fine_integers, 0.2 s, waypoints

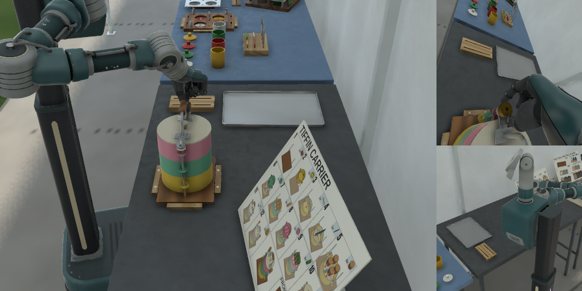R 287 -325 200, -1 0 -100, 69 72 -1, 5, tips 3 33 124, 26 61 126, 6 44 73, -9 40 65, -21 40 59. Base. Camera 125 -1462 867, 17 80 -58, 97 -22 -1
28744,-32501,19967,-11723,-29106,72,511,281,3268,12445,2627,6135,12582,644,4422,7342,-940,4050,6540,-2124,3995,5892,0,0,0

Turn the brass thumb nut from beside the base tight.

28688,-32522,19970,-11730,-29105,89,0,1581,4068,12145,1927,5235,12182,644,4418,7259,-942,4054,6469,-2109,3996,5900,-20,2,-7
